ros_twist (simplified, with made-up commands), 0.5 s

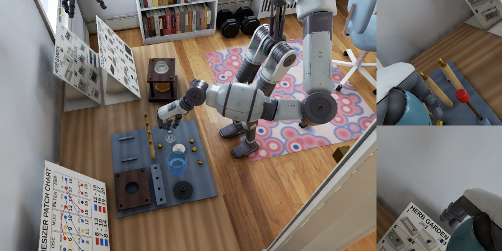R 817 -219 463, 0 0 -100, 100 0 0, 119, tips 21 -14 152, 30 130 154, 6 130 155. L 647 260 114, 2 -1 -100, -97 25 -2, 11, tips 22 -36 154, 24 -80 154, 8 -54 93. Base. Camera 881 1011 1162, -24 -55 -80, -91 41 -1

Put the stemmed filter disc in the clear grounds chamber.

right_twist: {linear: {x: 0.000, y: 0.000, z: 0.000}, angular: {x: 0.00, y: 0.00, z: 0.00}}
right_gripper: {position: 0.119}
right_thumb: {thumb_x: 0.000, thumb_y: 0.000, thumb_z: 0.000}
right_index: {index_x: 0.000, index_y: 0.000, index_z: 0.000}
right_middle: {middle_x: 0.000, middle_y: 0.000, middle_z: 0.000}
left_twist: {linear: {x: 0.000, y: 0.001, z: -0.047}, angular: {x: 0.01, y: -0.02, z: 0.00}}
left_gripper: {position: 0.006}
left_thumb: {thumb_x: 0.000, thumb_y: -0.012, thumb_z: -0.001}
left_index: {index_x: 0.000, index_y: 0.003, index_z: 0.001}
left_middle: {middle_x: 0.000, middle_y: 0.000, middle_z: 0.000}
cmd_vel: {linear: {x: 0.000, y: 0.000}, angular: {z: 0.000}}
